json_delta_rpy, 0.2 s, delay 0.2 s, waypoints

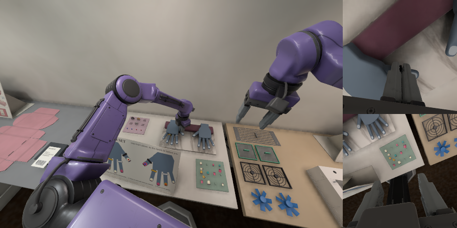R 447 -111 420, -1 0 -100, 0 -100 0, 60. L 570 147 73, 0 0 -100, -55 -83 0, 5. Base. Camera 124 32 705, 63 27 -73, 40 -92 0

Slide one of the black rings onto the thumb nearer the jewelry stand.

{"right": {"position": {"x": -0.3, "y": 0.1, "z": 0.2}, "rotation": {"roll": 0.0, "pitch": -0.3, "yaw": 0.1}}, "left": {"position": {"x": 0.0, "y": -0.4, "z": -0.2}, "rotation": {"roll": 0.0, "pitch": 0.0, "yaw": -0.4}, "grip": 0.16}, "base": {"forward": 0.5, "left": 0.0, "turn_left": 0.0}}
